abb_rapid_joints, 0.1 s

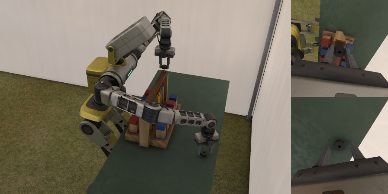R joints 90 21 -109 49 -77 76 -97, 594 -200 31, 0 0 -100, 84 55 0, 58. L joints 143 48 -103 126 -46 93 164, 273 159 296, 0 0 -100, 100 -1 0, 32. Torso joints 277. Base. Camera 641 -1367 1162, -25 78 -57, 95 30 0
T_ROB_R: MoveAbsJ [90.2,20.6,-109.3,48.9,-76.7,75.8,-96.8], vmax, fine, tool0;
T_ROB_R: g_MoveTo 57.8;
T_ROB_L: MoveAbsJ [142.9,48.2,-103.3,126.0,-46.5,92.5,164.1], vmax, fine, tool0;
T_ROB_L: g_MoveTo 32.4;
Set_torso [277.5];
Set_base [0.0,0.0,0.0];

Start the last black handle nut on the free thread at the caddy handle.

T_ROB_R: MoveAbsJ [88.8,20.2,-109.4,48.0,-77.1,74.7,-97.1], vmax, fine, tool0;
T_ROB_L: g_MoveTo 20.6;
Set_base [0.1,0.0,0.0];
